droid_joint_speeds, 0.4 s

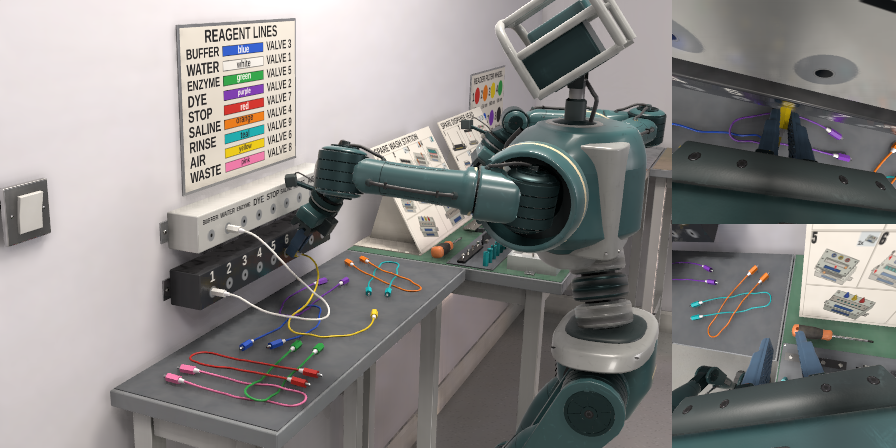R joints 78 109 -75 130 94 -55 2, 365 -396 1039, 55 20 -81, 34 -94 0, 30. L joints 97 18 -106 88 64 -68 79, 584 45 970, 54 1 -84, 1 -100 -1, 12. Torso joints 407. Base. Camera -284 1601 1516, 43 -86 -26, -90 -45 1

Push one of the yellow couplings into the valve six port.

[0.00, 0.02, 0.00, 0.01, 0.00, 0.01, 0.00, 0.72, 0.01, 0.03, 0.00, 0.09, -0.03, -0.03, 0.06, 1.00, 0.002, 0.000, 0.000, 0.000]
